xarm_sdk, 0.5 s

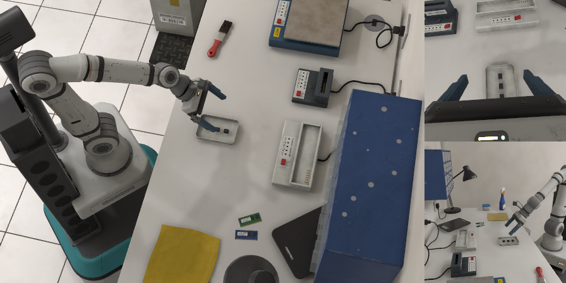R 405 -177 102, 48 -47 -74, -71 -71 -1, 110. Camera -54 -1094 1849, 20 42 -88, 86 -52 -6
arm.set_servo_cartesian([404.6, -177.1, 101.8, -179.5, -42.4, -45.4])
arm.set_gripper_position(850)

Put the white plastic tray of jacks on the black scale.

arm.set_servo_cartesian([404.6, -177.2, 80.0, -179.5, -42.4, -45.4])
